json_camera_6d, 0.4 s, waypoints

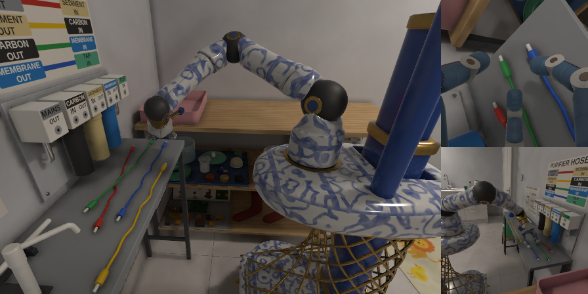R -234 -55 906, -19 22 96, 14 97 -20, 43, tips 0 -36 147, 22 13 147, -22 13 147. Base. Camera 1226, 1 -89 -46
{"arm": {"position": [-0.234, -0.055, 0.906], "rotation": [0.973, -0.092, 0.213, 0.135, 0.971, -0.198], "gripper": 0.043, "thumb": [0.000, -0.036, 0.147], "index": [0.022, 0.013, 0.147], "middle": [-0.022, 0.013, 0.147]}, "base": [0.000, 0.000, 0.000]}

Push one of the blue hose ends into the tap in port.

{"arm": {"position": [-0.257, -0.034, 0.905], "rotation": [0.997, -0.022, 0.069, 0.037, 0.976, -0.213], "gripper": 0.019, "thumb": [0.000, -0.025, 0.145], "index": [0.015, 0.009, 0.144], "middle": [-0.015, 0.008, 0.144]}, "base": [0.000, 0.000, 0.000]}
